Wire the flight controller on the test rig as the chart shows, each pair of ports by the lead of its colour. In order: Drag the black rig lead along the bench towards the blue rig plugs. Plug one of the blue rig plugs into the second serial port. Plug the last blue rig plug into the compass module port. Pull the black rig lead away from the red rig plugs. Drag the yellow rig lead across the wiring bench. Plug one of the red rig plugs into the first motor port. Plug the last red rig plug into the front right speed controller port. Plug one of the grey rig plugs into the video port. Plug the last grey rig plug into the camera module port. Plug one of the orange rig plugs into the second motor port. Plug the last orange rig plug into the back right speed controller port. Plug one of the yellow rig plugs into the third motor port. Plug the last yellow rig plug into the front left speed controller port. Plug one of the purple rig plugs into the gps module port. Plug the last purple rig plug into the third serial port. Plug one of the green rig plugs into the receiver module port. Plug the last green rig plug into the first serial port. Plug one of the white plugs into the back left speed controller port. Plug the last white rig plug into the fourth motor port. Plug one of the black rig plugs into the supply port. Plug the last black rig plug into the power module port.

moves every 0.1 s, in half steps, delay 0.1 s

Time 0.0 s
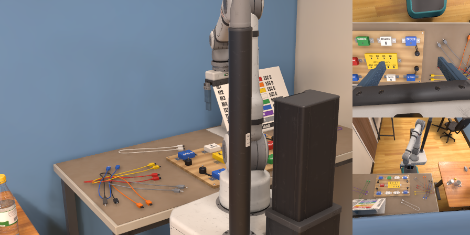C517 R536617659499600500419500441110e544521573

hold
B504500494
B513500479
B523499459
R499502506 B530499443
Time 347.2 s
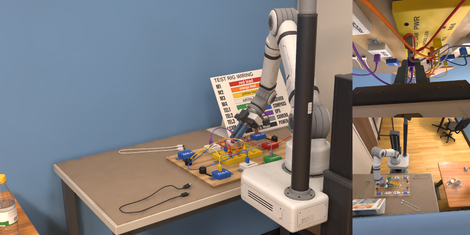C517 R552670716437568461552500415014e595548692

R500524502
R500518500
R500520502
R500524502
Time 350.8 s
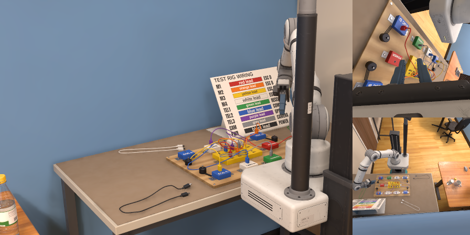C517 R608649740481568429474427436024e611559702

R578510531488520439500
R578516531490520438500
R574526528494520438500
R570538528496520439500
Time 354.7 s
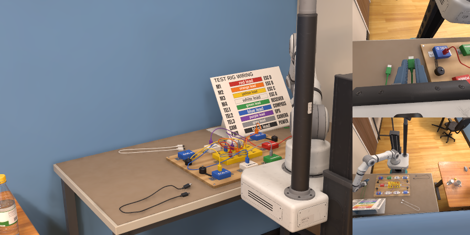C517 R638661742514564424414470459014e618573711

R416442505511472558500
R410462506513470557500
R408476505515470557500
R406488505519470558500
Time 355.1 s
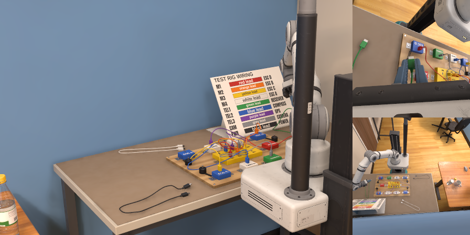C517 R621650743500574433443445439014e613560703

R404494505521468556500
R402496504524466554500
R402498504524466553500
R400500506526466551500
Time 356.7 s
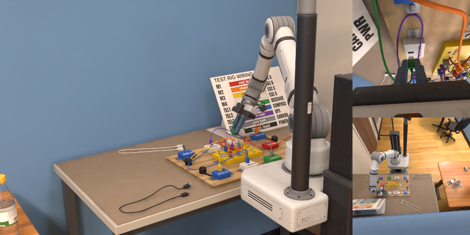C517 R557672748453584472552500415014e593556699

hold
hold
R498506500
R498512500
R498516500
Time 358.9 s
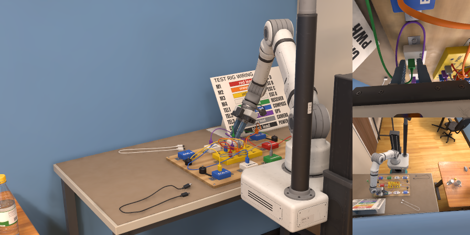C517 R557677747453584472552500415024e593558701

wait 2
R511472506498500498500
R526442512495502495500
R542414517488504484500
R552404517480508470500
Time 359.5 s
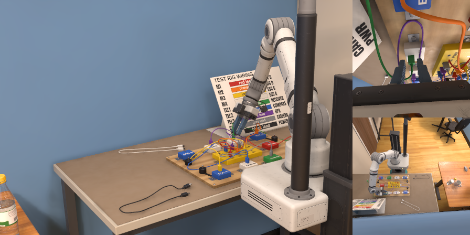C517 R560672749455584471551498414024e594556699

R571406514476512458500
R590420505476516449500
R608444499477516444500
R614470498479518440500
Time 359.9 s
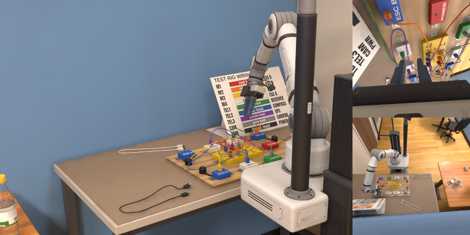C517 R573653751474588460540473413024e596551695

R614488496484518439500
R612496496490518438500
R610498496496516437500
R608500497500516435500
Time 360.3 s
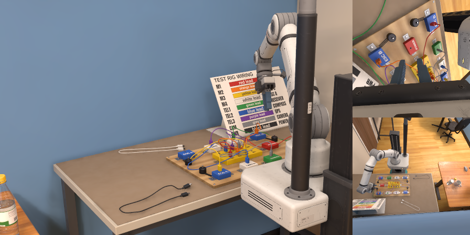C517 R597649750506587451512451414024e599553697

R608504497504514436500
R608512495511512435500
R608524495517510436500
R606538497520510438500
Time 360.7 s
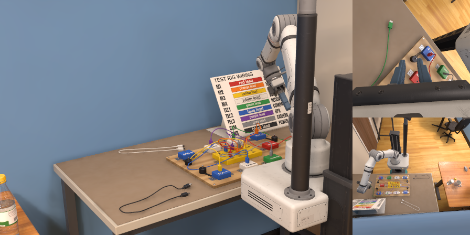C517 R619649750538578451481455413024e600554698

R596560497524508441500
R580582497525504445500
R559592495526500454500
R544590493522500465500
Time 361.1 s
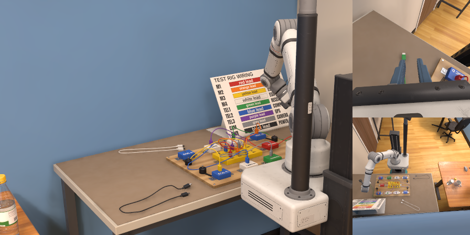C517 R638660749565563459461481410024e602560703

R532578491516500478500
R524562492508498487500
R513536496
hold
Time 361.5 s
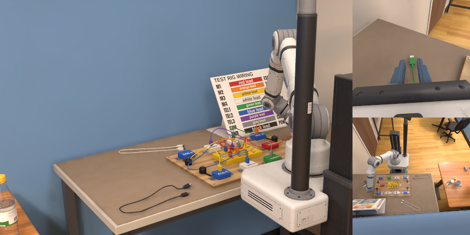C517 R646676747576554465459499409024e602570710

hold
hold
R514516490
R527530484502500502500
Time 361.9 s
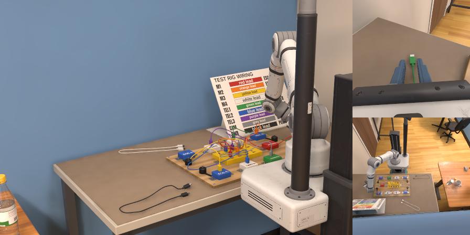C517 R647678747577554466460500409024e602571710

R533536483
R526532488
R515526492
R507518497
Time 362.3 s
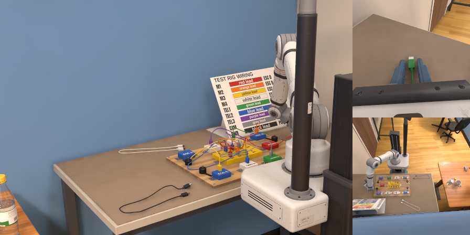C517 R653685744576555466459500409024e606574712

R502510498
R500506498500500500500
hold
hold
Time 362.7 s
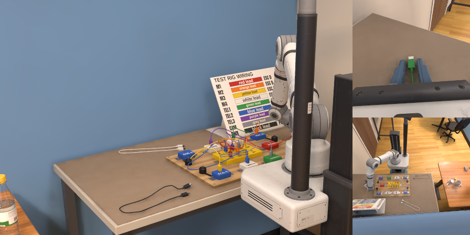C517 R653686744577554466459500409024e606575713

R502504498500500500476
R502502498
hold
R504500503502500502500
hold
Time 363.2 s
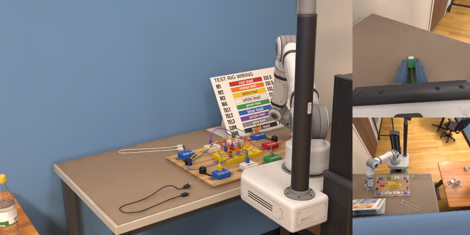C517 R653686743577554466459500409014e606575713

hold
hold
hold
R496468499502502498500
R490434496509502497500
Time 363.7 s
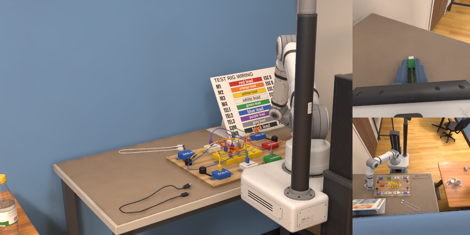C517 R653686743576555466459500409014e606575712

R479404491523506496500
R468394487535512494500
R446394481546516491500
R427404476552520492500
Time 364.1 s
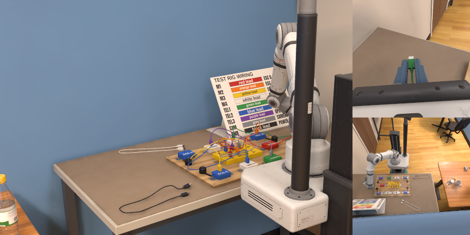C517 R649669742577557471455515412014e604560703

R410422469558522493500
R400442466559524495500
R396464465559526497500
R396478467559526501500
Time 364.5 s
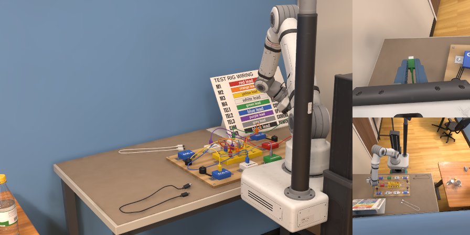C517 R632652737576562484445549432014e595544686

R398488469556526505500
R398492467556528507500
R400498468555530509500
R402500468555530511500
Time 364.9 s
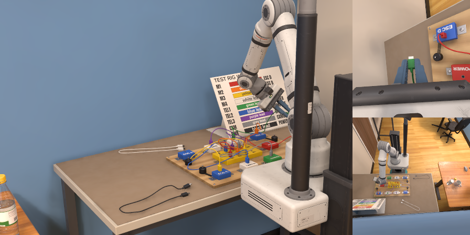C517 R610648730573568496435569469014e586537675

R402500470552530515500
R400500470552532517500
R398502469550534518500
R396504467549534520500
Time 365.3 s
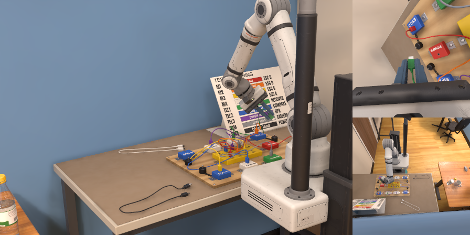C517 R590648723568573508427567511014e580534666

R392504466549534522500
R390506466547536524500
R388512466543538525500
R386520465540538527500
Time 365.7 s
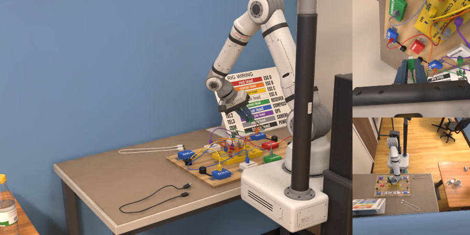C517 R567649716560578518426546550014e573533659

R386534465538536526500
R392548468534534528500
R415568476526530525500
R444580485521524520500
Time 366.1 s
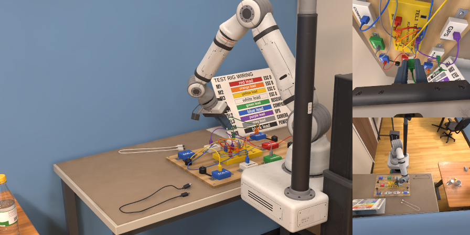C517 R544655709552582526438516577014e562536656

R471580493514516514500
R486566498507510509500
R496538499
R500514500
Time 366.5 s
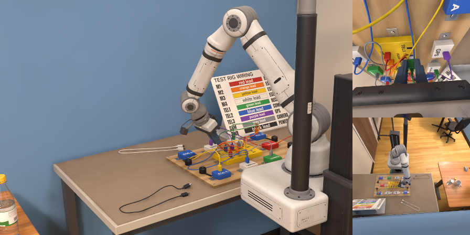C517 R536670707547584528448501585014e552543660

hold
hold
hold
R500506498
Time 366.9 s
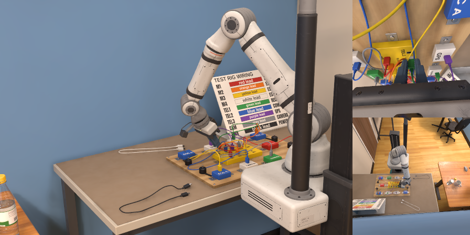C517 R536672707546584528448501585014e551544661

R501512494502500502500
R501516496
R500514498
R500512500
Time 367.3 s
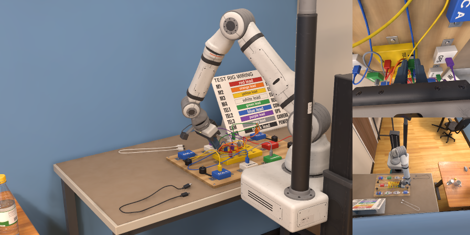C517 R536675706546584528448499585014e550545661

R500508500
R500508500
R500508500
R500508500
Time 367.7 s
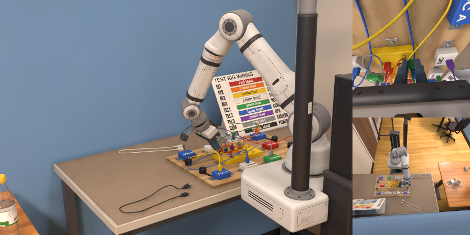C517 R536676706546584529448499585014e549546661

hold
hold
R500510500497498504500
R500516500495498503500
R500522500495500503500
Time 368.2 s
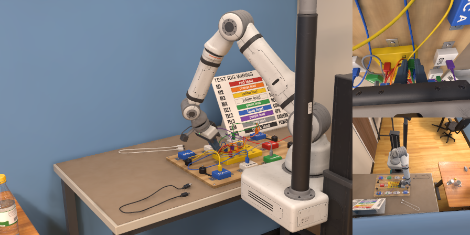C517 R536676706545584529447499585014e549546661

R500528500
R500526500
hold
R500510500
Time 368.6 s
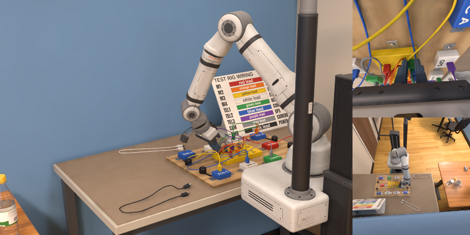C517 R536677706546584528448500585014e548547662

R500500500
R500498500
hold
hold
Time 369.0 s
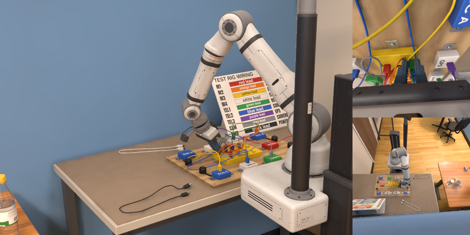C517 R536677706544585527448500585014e549546662

R500498500500500500510
hold
hold
hold
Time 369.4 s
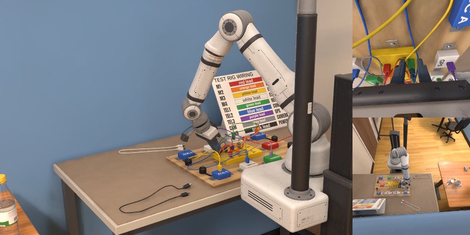C517 R536677706544585527448500585024e549546662

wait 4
R500502500
hold
hold
hold
R494470497498496498500
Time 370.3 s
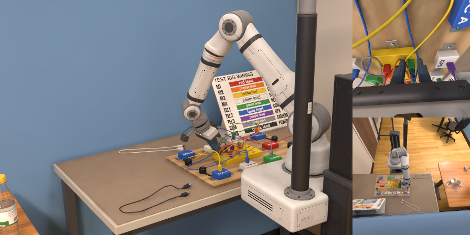C517 R536677706544585527448500585024e549546662

R487440494495490493500
R483420493488472486500
R483420495480456476500
R482424499475448470500
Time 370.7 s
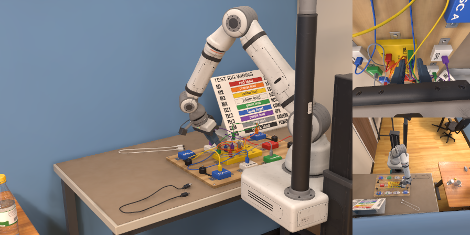C517 R534667705546584528440506580024e553542658

R479430505473448467500
R474440508471450469500
R466452511469452469500
R459470518467452468500
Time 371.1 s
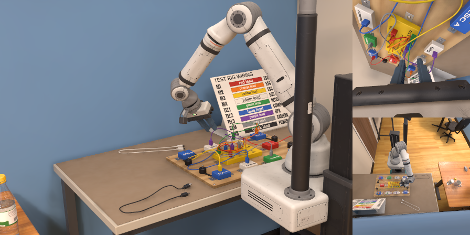C517 R529653706552580531420534549024e555539653

R452486523465452466500
R451498528465452468500
R452502531462454470500
R456502533460456469500
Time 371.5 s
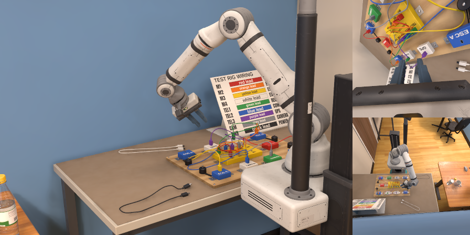C517 R520649710559575531420560509024e548545656

R458504536458456469500
R458510534458458471500
R460512534456458473500
R460516534454460472500
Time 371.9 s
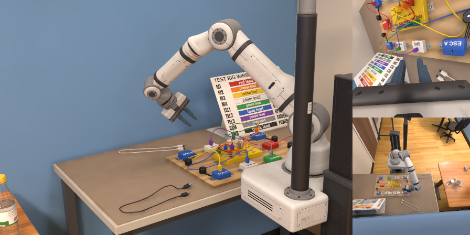C517 R511650718565570529438571467024e539555661

R460520534454460472500
R462526534454462474500
R464528535451462476500
R466532535451464478500
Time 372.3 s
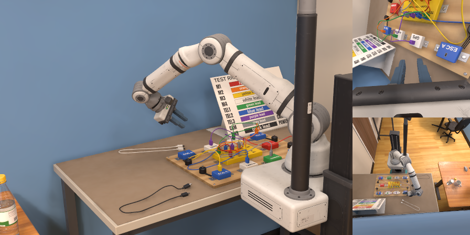C517 R503654725570566525466563430024e531568667

R466536535451466478500
R468540533451466480500
R470546534448466481500
R474554532450468484500
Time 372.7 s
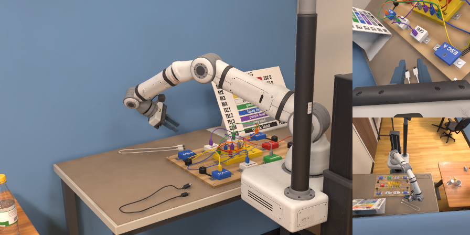C517 R496661732575563520494536407024e524586674

R481560531454472486500
R492560527467480491500
R499554520481488495500
R500532510490494498500
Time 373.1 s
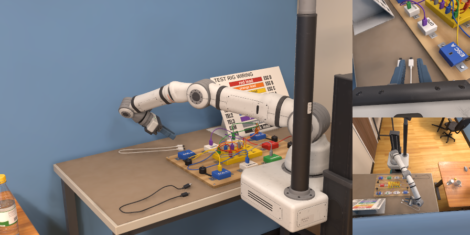C517 R492673738577562515515504401024e521611679

R499512504
hold
hold
R516514503502500498500
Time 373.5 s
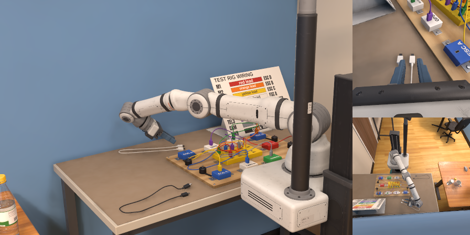C517 R492678740577562514518500402024e521618680

R530528503
R534534503
R526532504
R516528503
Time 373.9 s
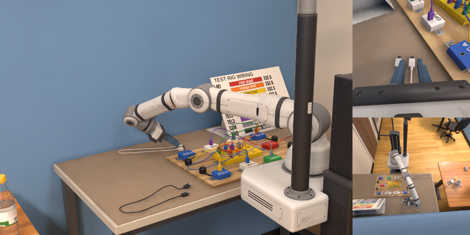C517 R497682740578561515518501402024e522613681

R508518501
R502508500
hold
R500500500
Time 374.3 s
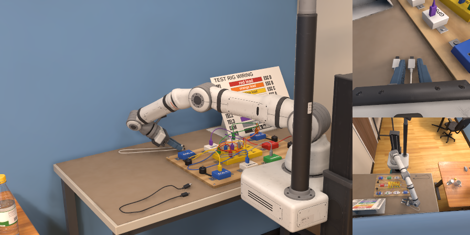C517 R499686741578561514518501402024e523613682

hold
R500500500500500500476
hold
hold
hold
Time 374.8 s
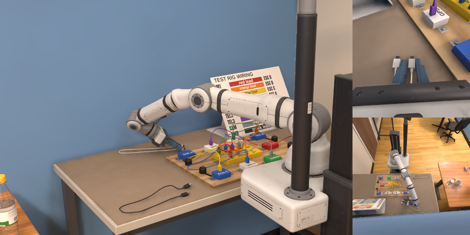C517 R499686741578561514518501402015e523613682

hold
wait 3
R500468498499498504500
R502436498498498510500
R503408496496494526500
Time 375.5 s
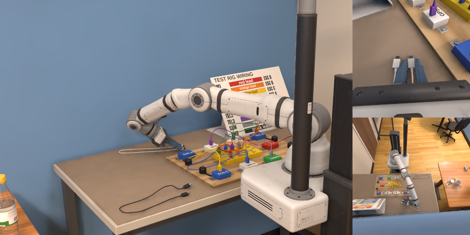C517 R499685741577562515518500402014e523611682

R503406492491490543500
R504404488485486556500
R507408483482486560500
R506416479480486562500
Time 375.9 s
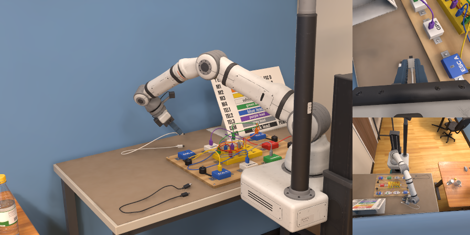C517 R499666739557581515525501403014e532578679

R507426469480484562500
R510446453478484561500
R512466437476484559500
R511488431475486555500
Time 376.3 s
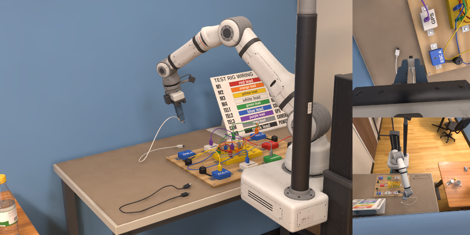C517 R500651733515599507535501406014e552550672

R511502433476486551500
R512520441477488545500
R508532453477488541500
R503544468480490537500
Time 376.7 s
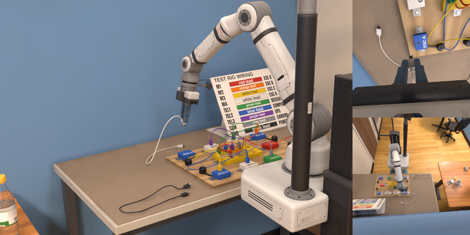C517 R503650720479597491543501410014e566539667

R501552480480490535500
R502560488480490533500
R501564494481492531500
R499564496486494524500
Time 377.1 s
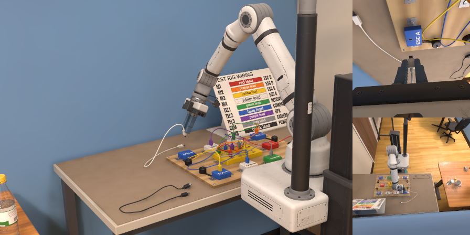C517 R504660715457587475549500413014e567543675

R498556498492496515500
R500534498
hold
R500500498
